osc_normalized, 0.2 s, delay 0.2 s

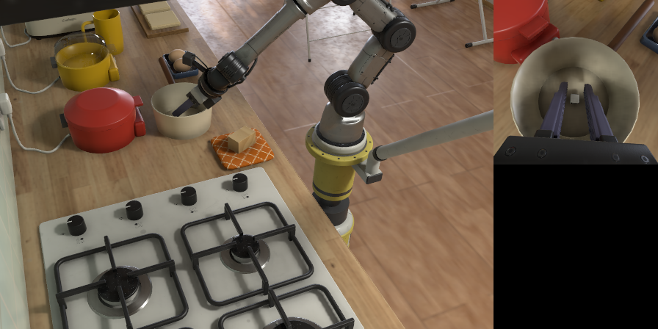R 373 -174 41, 39 -54 -74, -81 -58 0, 26. Camera 644 949 849, -28 -70 -66, -93 37 1

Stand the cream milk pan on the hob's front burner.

[0.015, 0.032, 0.149, -0.023, 0.006, 0.204, 0.09]
